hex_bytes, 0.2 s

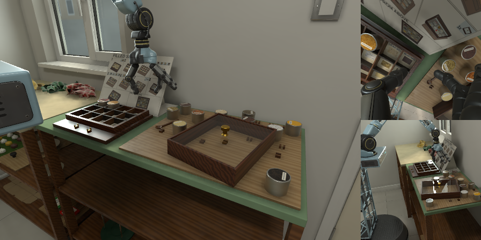R -150 237 888, 3 100 0, 100 -3 5, 65, tips 0 -45 176, 30 125 157, 0 43 178, -30 124 158. Base. Camera 381, 0 40 92, 100 0 0

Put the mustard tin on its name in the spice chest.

7E7AB57D27F87E98A9918800800800800800800800800800800800800800800800
